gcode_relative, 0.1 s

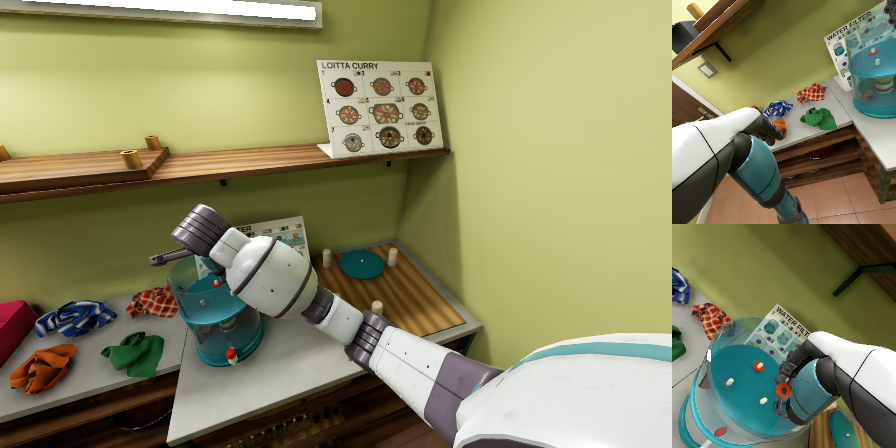R 722 -75 282, 2 -11 -99, 98 -17 4, 20, tips 21 37 153, 34 77 155, 9 77 154. L 550 372 286, 0 0 -100, -100 0 0, 119, tips 21 13 152, 30 -130 154, 6 -130 154. Base. Head -33 31. Camera 118 -49 762, 72 -47 -52, -55 -84 0

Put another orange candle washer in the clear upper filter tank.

T1 G91 G1 X0.3 Y0.6 Z-4.4 A0.0 B0.0 C0.0 S5.0
